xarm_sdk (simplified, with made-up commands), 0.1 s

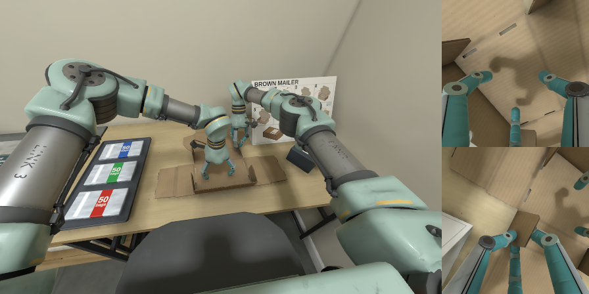R 585 -161 44, -34 -1 -94, 0 100 -1, 9, tips 0 -6 147, 14 9 149, -13 7 148. L 458 -44 40, 2 0 -100, 100 5 2, 88, tips 0 52 147, 45 -26 147, -46 -26 147. Base. Camera 106 -12 533, 69 -9 -72, -13 -99 0
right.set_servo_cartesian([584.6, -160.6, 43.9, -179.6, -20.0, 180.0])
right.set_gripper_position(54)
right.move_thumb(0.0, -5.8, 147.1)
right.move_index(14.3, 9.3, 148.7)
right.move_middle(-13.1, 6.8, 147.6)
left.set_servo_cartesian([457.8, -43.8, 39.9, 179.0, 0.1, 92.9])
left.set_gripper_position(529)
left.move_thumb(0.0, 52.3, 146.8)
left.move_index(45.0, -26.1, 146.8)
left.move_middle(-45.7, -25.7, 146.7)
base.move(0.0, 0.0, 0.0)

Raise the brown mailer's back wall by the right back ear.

right.set_servo_cartesian([584.9, -157.1, 41.1, -179.8, -20.1, 180.9])
right.set_gripper_position(0)
right.move_thumb(0.0, 8.4, 140.3)
right.move_index(7.7, -1.4, 144.2)
right.move_middle(-10.0, -2.7, 144.2)
left.set_servo_cartesian([450.0, -42.2, 39.7, 179.1, 0.0, 91.7])
left.set_gripper_position(528)
left.move_thumb(0.0, 51.9, 146.2)
left.move_index(45.6, -25.8, 146.8)
left.move_middle(-45.3, -25.7, 146.7)
base.move(-0.1, 0.1, 0.0)
